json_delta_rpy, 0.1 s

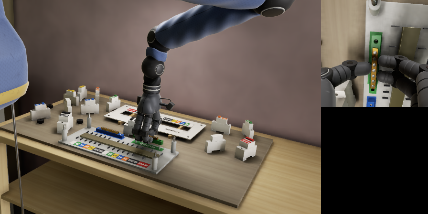R 590 -327 45, 0 0 -100, -100 8 0, 9, tips 0 -17 158, 15 15 159, -15 15 159. Base. Camera -533 -772 598, 89 32 -33, 37 -93 8

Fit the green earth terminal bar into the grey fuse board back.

{"arm": {"position": {"x": 0.2, "y": -0.2, "z": -2.9}, "rotation": {"roll": -0.2, "pitch": -0.7, "yaw": -0.2}, "grip": 0.00}}
